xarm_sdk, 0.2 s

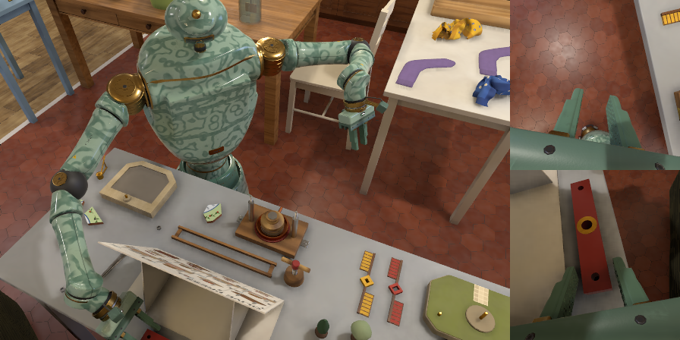R 685 -400 24, 54 46 -70, 64 -77 0, 44. L 473 373 202, 34 8 -94, 21 -98 0, 30. Base. Camera 1106 -293 1008, -61 29 -73, 44 90 -1
right.set_servo_cartesian([685.3, -399.7, 24.2, -179.8, -45.2, 39.9])
right.set_gripper_position(343)
left.set_servo_cartesian([473.5, 372.8, 201.9, -179.9, -20.3, 12.4])
left.set_gripper_position(232)
base.move(0.0, 0.0, 0.0)

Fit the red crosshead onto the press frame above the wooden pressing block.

right.set_servo_cartesian([690.8, -394.5, 19.5, -179.9, -45.2, 39.8])
left.set_servo_cartesian([473.3, 372.8, 201.9, -179.9, -20.3, 12.4])
